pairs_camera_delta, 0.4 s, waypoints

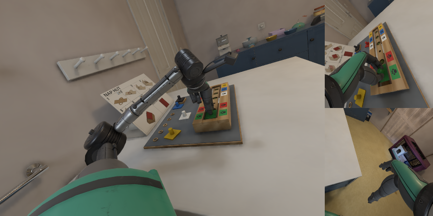R 278 -63 -63, 38 87 30, 87 -45 20, 96, tips 15 -12 123, 21 106 124, 4 106 125, -13 107 122, -28 104 102. L 174 5 499, 37 86 35, -21 44 -87, 9, tips 15 -33 124, 24 -58 125, 6 -57 126, -10 -42 56, -22 -42 51. Base. Head 72 11. Camera 292, -38 -87 -30

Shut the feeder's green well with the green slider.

R: position x=+0 y=+0 z=+0 | L: position x=-5 y=+6 z=-9 rotation rx=-0.3 ry=+0.1 rz=+0.1 grip=-9 thumb thumb_x=+0 thumb_y=-13 thumb_z=-4 index index_x=-2 index_y=+8 index_z=-3 middle middle_x=+0 middle_y=+6 middle_z=-3 ring ring_x=+0 ring_y=+0 ring_z=+0 little little_x=+1 little_y=+1 little_z=+0 | base forward=+0 left=+0 turn_left=+0.0
